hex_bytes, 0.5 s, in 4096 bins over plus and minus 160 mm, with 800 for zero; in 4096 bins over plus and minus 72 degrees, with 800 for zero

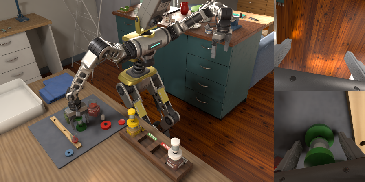R -385 855 974, 0 100 0, -81 0 -59, 74. L 414 563 1166, 0 100 0, 76 0 65, 110. Base. Camera 894, -4 56 83, 100 8 0

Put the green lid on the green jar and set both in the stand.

7F67FE8AA800800800886800800800800800800000800800800
